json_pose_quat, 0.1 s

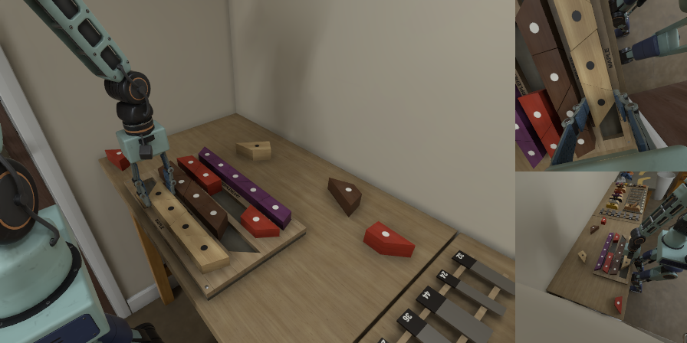R 303 208 56, 1 0 -100, -100 0 -1, 54. Base. Camera 137 -432 537, 50 65 -57, 78 -62 -3
{"arm": {"position": [0.303, 0.208, 0.056], "rotation": [0.003, -0.707, 0.707, -0.002], "gripper": 0.054}, "base": [0.000, 0.000, 0.000]}

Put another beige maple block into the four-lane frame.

{"arm": {"position": [0.303, 0.208, 0.055], "rotation": [0.003, -0.707, 0.707, -0.003], "gripper": 0.064}}
